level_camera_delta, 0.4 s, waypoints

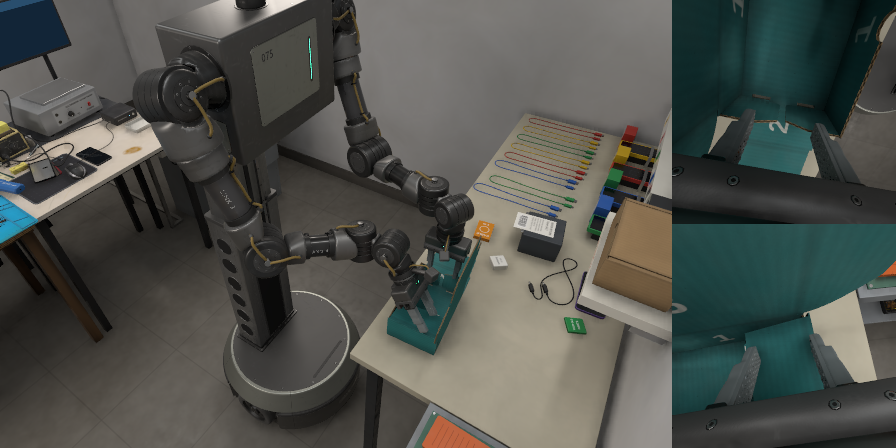R 203 911 642, 44 81 -39, -50 -15 -85, 55. L 272 914 808, 1 100 -1, -85 1 53, 62. Base. Camera 997, -2 68 74, 100 2 0

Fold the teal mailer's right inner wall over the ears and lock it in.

R501513499480501514499 L499513502500500501501
